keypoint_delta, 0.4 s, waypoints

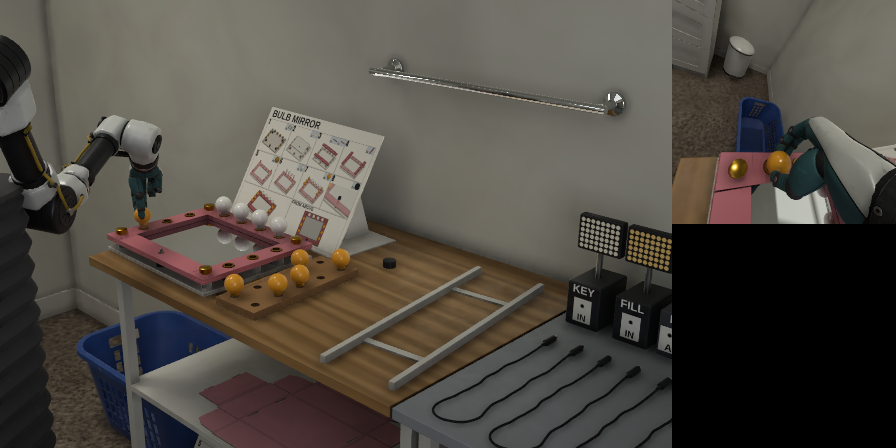R -463 693 2047, 0 100 -1, -23 1 97, 27, tips 15 24 124, 24 65 125, 7 68 125, -10 43 55, -22 42 50. Base. Camera 779, 0 34 94, 100 1 0

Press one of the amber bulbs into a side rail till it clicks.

R500516498495501516503500486t505533488i498486495m498482492r500500500l500500500
